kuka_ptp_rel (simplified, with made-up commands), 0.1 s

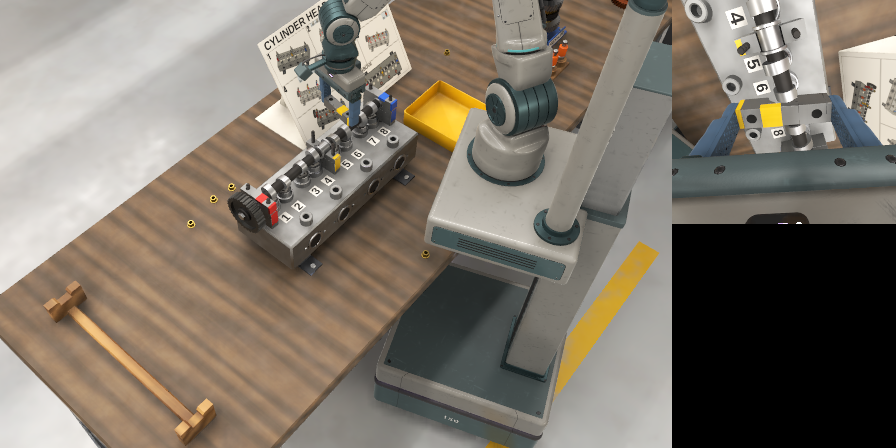R joints 45 20 60 128 -26 45 -27, 423 48 244, -1 -1 -100, 87 -50 0, 83. Torso joints 593. Base. Camera 25 1101 1312, 22 -57 -80, -93 -36 0

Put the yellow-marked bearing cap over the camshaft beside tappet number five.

PTP_REL {A1 -2.80, A2 1.31, A3 -0.57, A4 -0.81, A5 -1.81, A6 0.11, A7 0.46}
GRIP(73.0)
